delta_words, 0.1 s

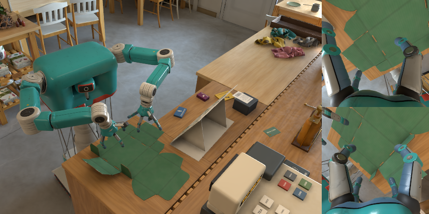R -170 994 979, 22 94 26, -68 34 -65, 109, tips 0 -61 123, 61 0 123, 0 61 124, -60 0 124. L -33 1046 1138, -7 99 -11, -43 -12 -90, 109, tips 0 61 123, 96 0 108, 0 -61 124, -95 0 109. Base. Camera 1973, 3 63 78, 100 -5 0

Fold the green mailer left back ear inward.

R right 8 down 11 away 1 tipnear 2 cw 7 tipleft 4 close 15t500507500i488500500m500489500r509500500 L right 10 down 5 near 4 tipnear 1 cw 3 close 15t500493500i500500500m500511500r500500500 B500500500
